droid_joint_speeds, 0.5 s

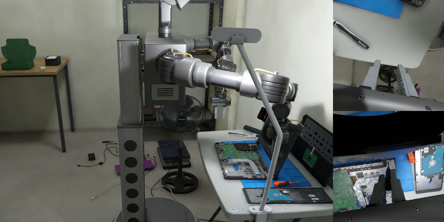R joints 87 32 -105 94 -74 -3 149, 527 -253 131, -1 0 -100, 5 -100 0, 11. L joints 90 30 -119 128 -66 -17 97, 373 215 115, 0 0 -100, -100 -5 0, 33. Torso joints 725. Base. Camera 0 -1473 803, 4 93 -36, 100 -4 1

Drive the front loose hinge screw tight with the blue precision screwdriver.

[0.10, 0.03, -0.21, 0.20, 0.20, -0.11, -1.68, 1.00, -0.01, 0.00, 0.00, -0.01, 0.00, -0.01, -0.01, 0.70, 0.004, 0.000, 0.000, 0.000]
